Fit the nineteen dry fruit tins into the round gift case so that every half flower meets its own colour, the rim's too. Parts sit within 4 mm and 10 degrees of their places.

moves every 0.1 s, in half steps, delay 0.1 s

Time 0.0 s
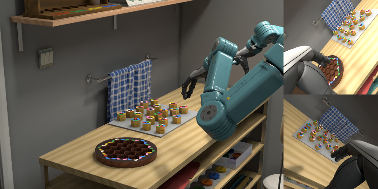C517 R598626713500600500431500572096t515488623i521606624m504606625e676592735 L554629652500600500569500428096t515512623i521394624m504394625e556621575

hold
B501499502
B502498508
B504496516
B506493524
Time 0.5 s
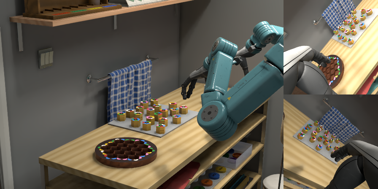C517 R597626713500600500430500571096t515488623i521606624m504606625e675592736 L553629651500600500570500429096t515512623i521394624m504394625e557621575

B508491531
B510489539
B512487546
B514486552
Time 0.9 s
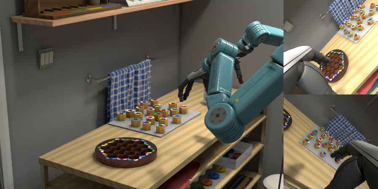C517 R587626711500600500422500563096t515488623i521606624m504606625e663592742 L550629645500600500577500437096t515512623i521394624m504394625e561621570

B515484557
B517483563
B518482568
B519481571
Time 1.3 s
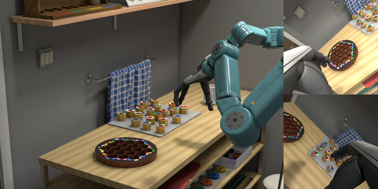C517 R571626705500600500412500548096t515488623i521606624m504606625e641592749 L547629634500600500588500452096t515512623i521394624m504394625e571621562

B520480575
B521479578
B521478579
B522478580
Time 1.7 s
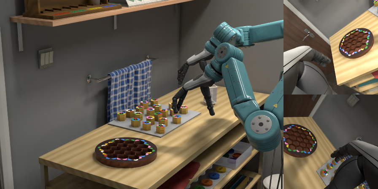C517 R549626692500600500403500523096t515488623i521606624m504606625e602592753 L545629616500600500597500477096t515512623i521394624m504394625e589621554

B522479581
B522479580
B521479579
B521479577
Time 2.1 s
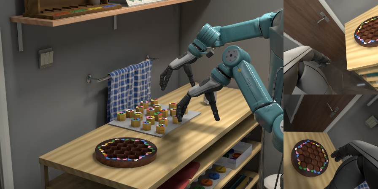C517 R535626677500600500400500501096t515488623i521606624m504606625e577592749 L547629602500600500600500499096t515512623i521394624m504394625e602621551

B520480574
B519481570
B517482566
B516483562
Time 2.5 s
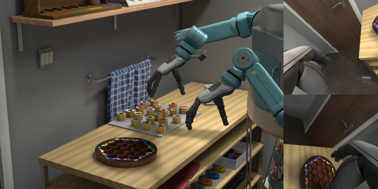C517 R523626657500600500403500476096t515488623i521606624m504606625e542592735 L554629587500600500597500524096t515512623i521394624m504394625e622621552

B515485556
B513487550
B511488543
B509489536
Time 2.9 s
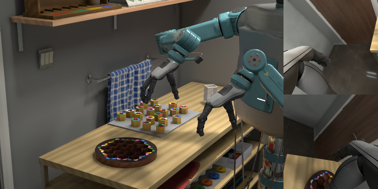C517 R518626642500600500408500461096t515488623i521606624m504606625e525592722 L560629579500600500592500539096t515512623i521394624m504394625e632621554

B508492529
B506494522
B504496514
B501498506
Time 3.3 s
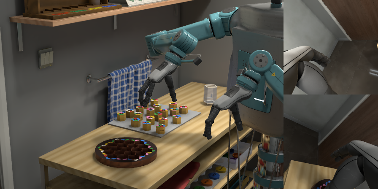C517 R517626635500600500411500454096t515488623i521606624m504606625e518592716 L563629575500600500589500546096t515512623i521394624m504394625e637621556

hold
hold
hold
hold
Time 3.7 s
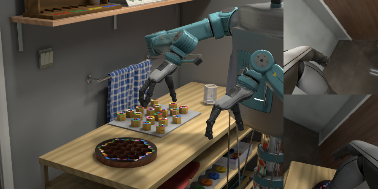C517 R517626636500600500411500454096t515488623i521606624m504606625e518592716 L563629575500600500589500546096t515512623i521394624m504394625e637621556

hold
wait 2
R504502498499498497500
R510502495499496495500e504514500
R514504492495494492500e507524500
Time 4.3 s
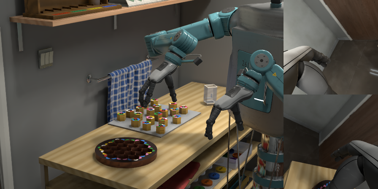C517 R518626635501600500412501453096t515488623i521606624m504606625e518593716 L563629575500600500589500546096t515512623i521394624m504394625e637621556

R520506491493492489500e510530503
R523506488491490488500e514534504
R527504486490488485500e517540503
R529506487487486483500e522548506
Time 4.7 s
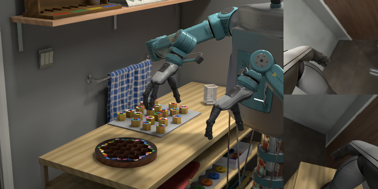C517 R522627633510599495415506448096t515488623i521606624m504606625e521600717 L563629575500600500589500546096t515512623i521394624m504394625e637621556

R528506489485486482500e527556509
R526504492484488481500e533558511
R522504495482488480500e538562514
R516504500479490480500e545564518
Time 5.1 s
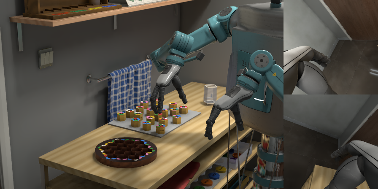C517 R529628630524596486422511439096t515488623i521606624m504606625e527612719 L563629575500600500589500546096t515512623i521394624m504394625e637621556

R509506508476492481500e552566522
R502508515475494483500e559566526
R494512525475498483500e567564529
R485518536476504486500e575560534
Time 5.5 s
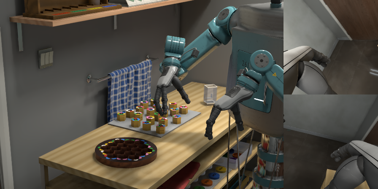C517 R531629631537589473427510433096t515488623i521606624m504606625e536623723 L563629575500600500589500546096t515512623i521394624m504394625e637621556

R477524547478508489500e583556536
R473532561479512492500e588550539
R469540575483516494500e594544545
R468548588488520497500e598534547
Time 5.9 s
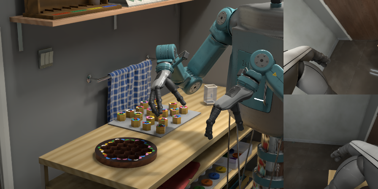C517 R526634642542579455423505436096t515488623i521606624m504606625e558637733 L563629575500600500589500546096t515512623i521394624m504394625e637621556

R468556602493522500500e601524549
R474560617498524503500e604514551
R480562630503526507500e604506551
R489562643509526508500e604496551
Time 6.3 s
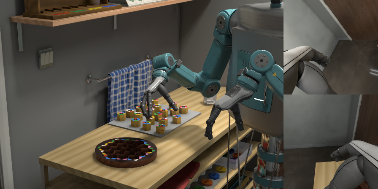C517 R519646665533577445414501450096t515488623i521606624m504606625e580640744 L563629575500600500589500546096t515512623i521394624m504394625e637621556

R498558651515526509500e601484549
R506550656522524511500e598474547
R514542658526522511500e591468543
R522534656529520510500e586462540
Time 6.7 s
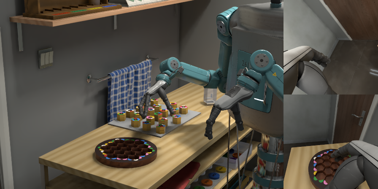C517 R518656693519583448406499465096t515488623i521606624m504606625e597637751 L563629575500600500589500546096t515512623i521394624m504394625e637621556

R530524651530518509500e579456539
R533512646533514508500e571454534
R534502637534510506500
R535494624532508505500
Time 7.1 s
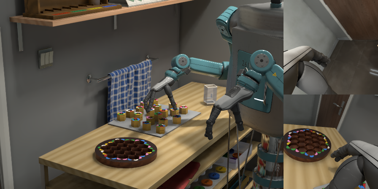C517 R525662731506595468403499478096t515488623i521606624m504606625e617626761 L563629575500600500589500546096t515512623i521394624m504394625e637621556

R534488610529506506500
R531484596527506505500
R526482581526504504500
R522482565522502502500
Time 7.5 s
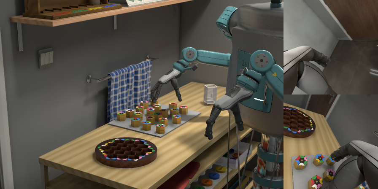C517 R531659754501599488402499482096t515488623i521606624m504606625e626617764 L563629575500600500589500546096t515512623i521394624m504394625e637621556

R518484551516502500500
R512488535512500500500e514478511
R507494519506500501500
R503498507
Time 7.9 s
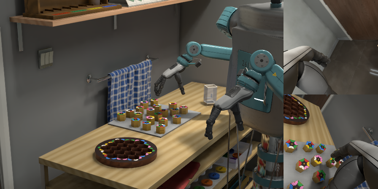C517 R535656764500600499402500482096t515488623i521606624m504606625e630612766 L563629575500600500589500546096t515512623i521394624m504394625e637621556

hold
hold
R500504500t500502501i500498501m500497500
R501506498t500508501i500492501m500492500
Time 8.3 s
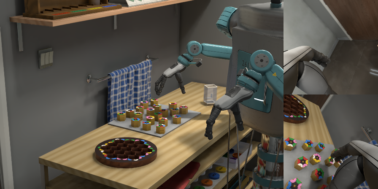C517 R535657764500600500402500483096t515488623i521605624m504606625e630612766 L563629575500600500589500546096t515512623i521394624m504394625e637621556

R503512495501502498500t500511501i500489501m500488500
R506516494t500512500i500487500m500488500
R507518492500502500500t500512500i500489500m500488500
R509520494500504500500t500512500i500489500m500488500
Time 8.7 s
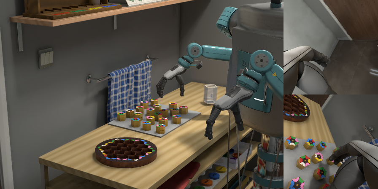C517 R536659764500600500401500484077t515501624i521592625m504593625e630613765 L563629575500600500589500546096t515512623i521394624m504394625e637621556

R510522492500504500500t500514500i500488500m500488500
R507522492500504500500t500507500i500494500m500492500
R507522492t500511500i500494500m500497500
R507522492500504500500t500499500i500498500m500498500
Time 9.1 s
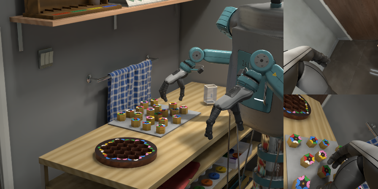C517 R538664762500600500401500487053t515513624i521580625m504581625e632615761 L563629575500600500589500546096t515512623i521394624m504394625e637621556

R509522494t500503500i500496500m500496500
R510522492500504500500t501511498i500491499m500494499
R509522494t500501500i500498500m500498500
R507522492500502500500t500507499i500495499m500497499
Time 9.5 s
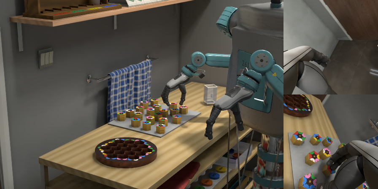C517 R540669760500600500401500489038t516522624i521573625m504576625e634617757 L563629575500600500589500546096t515512623i521394624m504394625e637621556

R507522492500504500500t499495501i500503501m500501501
R509522494i500503500
R509520494500502500500
R506518494500502500500t500498500
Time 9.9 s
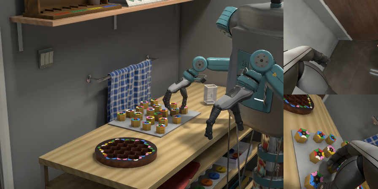C517 R541674759500600500400500491044t515518624i521576625m504577626e636619753 L563629575500600500589500546096t515512623i521394624m504394625e637621556

R505512496
R502508497500502500500
R501504498
hold
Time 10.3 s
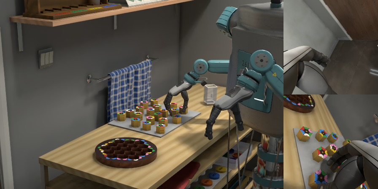C517 R542676758500600500400500492045t515517624i521577625m504577626e636619752 L563629575500600500589500546096t515512623i521394624m504394625e637621556

hold
R502512501
R503526499t500502500i500498500m500498499
R503532499t501505500
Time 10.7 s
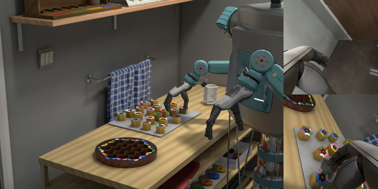C517 R542677758500600500400500492045t515517624i521577625m504577626e636619751 L563629575500600500589500546096t515512623i521394624m504394625e637621556

R500530500t500502500m500497500
R500524500t500505500i500496500m500495500
R500514500t500504500i500496500
Rt500504500i500496500m500495500
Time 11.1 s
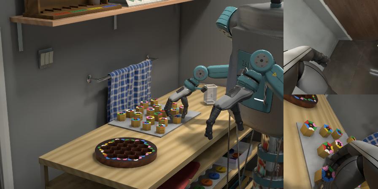C517 R542683758500600500400500492037t515521624i521573625m504573625e635621750 L563629575500600500589500546096t515512623i521394624m504394625e637621556

Rt500499500i500496500m499500500
Rt500506499m500498500
R500500500t501514497i500493499m500496499
R500490500t502521495i500490497m501494498
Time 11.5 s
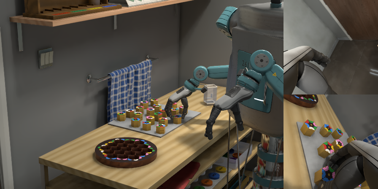C517 R542683758500600500400500492034t515522624i521571625m504571625e635621750 L563629575500600500589500546096t515512623i521394624m504394625e637621556

R500478500i500489497
R500456500t502520495i499487497m500492498
R496440500
R481436496500502500500
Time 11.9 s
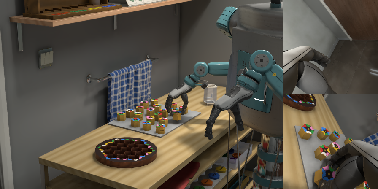C517 R542677758500600500400500493032t515524624i521571625m504571625e636620751 L563629575500600500589500546096t515512623i521394624m504394625e637621556

R461444491
R431460482500504500500e437528530
R408478470500506500500e410538537
R395490457500508500500
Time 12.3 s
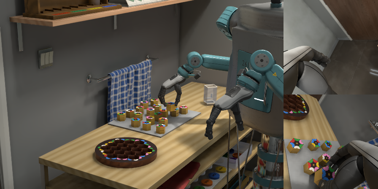C517 R529666754500600500400500496032t515524624i521570625m504570626e624624758 L563629575500600500589500546096t515512623i521394624m504394625e637621556

R394496448500508500500
R403498437500508500500
R415500428500508500500
R429498420499508502500
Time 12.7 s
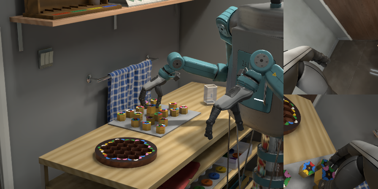C517 R508666741501600500400501502032t515524624i521570625m504570626e601634755 L563629575500600500589500546096t515512623i521394624m504394625e637621556

R441498413501508503500
R455500405500508500500
R469500397500508500500
R484498387500506500500
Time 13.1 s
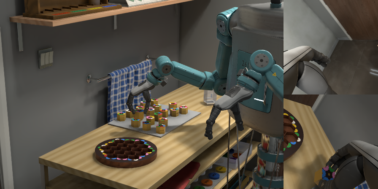C517 R498666721501600500400501508032t515524624i521570625m504570626e587641743 L563629575500600500589500546096t515512623i521394624m504394625e637621556

R494500382499506502500e468516434
R505508384499506502500e473508451
R513518393499506502500e474504470
R514528419500504500500e486502477
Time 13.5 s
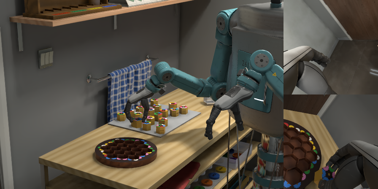C517 R498668697500600500401500513032t515524624i521570625m504570626e580643732 L563629575500600500589500546096t515512623i521394624m504394625e637621556

R511534446498502499500e494500487
R508524472498502499500e499500497
hold
hold
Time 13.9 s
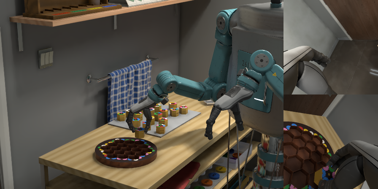C517 R500673690500600500401500514032t515524624i521570625m504570626e579644730 L563629575500600500589500546096t515512623i521394624m504394625e637621556

hold
R499510502502496501500t500520495
R496522502504492500500
R496532502
R497534501
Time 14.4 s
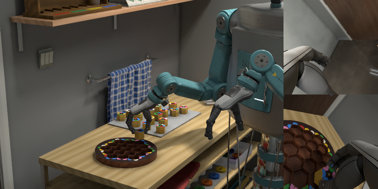C517 R499676690500600502401500511032t514524624i521570625m504570626e580643732 L563629575500600500589500546096t515512623i521394624m504394625e637621556

R500534500
R500530500t501515497i500491498m500494498
R499522502t500505499i500497499m500498499
R499512502t500499500i500501500m500501500
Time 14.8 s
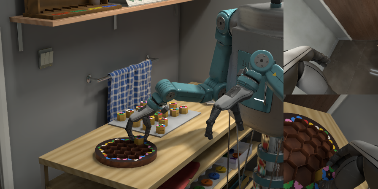C517 R499682690500600502401500511032t514523624i521570625m504571626e581644732 L563629575500600500589500546096t515512623i521394624m504394625e637621556

R500504500502500501500t500499500i500502500m500502500
R500502500t500499500i500502500m500502500
R500488500t500498500i500502500m500503500
R501472503t500495500i500505500m500505500
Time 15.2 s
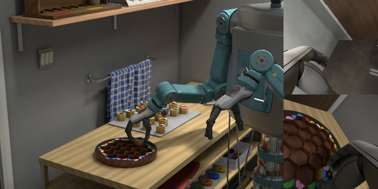C517 R499683690500600503401500511036t515521625i521572625m504572626e581644731 L563629575500600500589500546096t515512623i521394624m504394625e637621556

R501456517i500504500
R503448537500498500500t500497500
R504452568498496499500
R503464595498494499500e511478582
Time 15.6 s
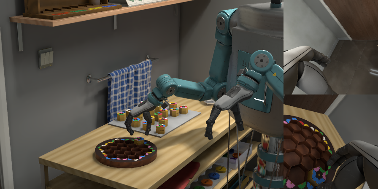C517 R500674696500600502400499510045t515517625i521577625m504577626e581642737 L563629575500600500589500546096t515512623i521394624m504394625e637621556

R501480618500494500500
R499494630500492500500m500499500
R493500636498492499500
R488500635498492499500
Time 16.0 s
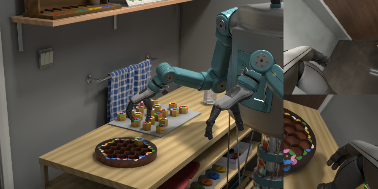C517 R500670721500600502400500505045t515517625i521577625m504577626e587634758 L563629575500600500589500546096t515512623i521394624m504394625e637621556

R484500635500492500500
R480500633500492500500
R474500632500494500500
R468502630500494500500
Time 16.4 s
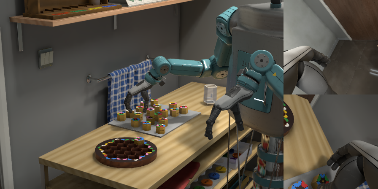C517 R496670750500600501400500499045t515517625i521577625m504576626e589623772 L563629575500600500589500546096t515512623i521394624m504394625e637621556

R467508620500494500500
R469514605500494500500
R477524577500496500500
R484528549
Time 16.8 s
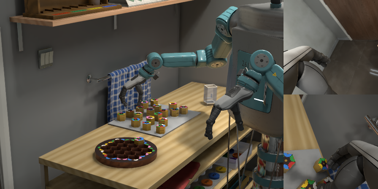C517 R489672774501600500400501494045t515517625i521577625m504576626e584615778 L563629575500600500589500546096t515512623i521394624m504394625e637621556

R493520524500498500500
hold
hold
R499502497
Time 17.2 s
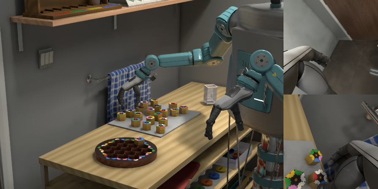C517 R488676779501600500400501493045t515517625i521577625m504576626e582615778 L563629575500600500589500546096t515512623i521394624m504394625e637621556

hold
hold
hold
R501512498500502500500
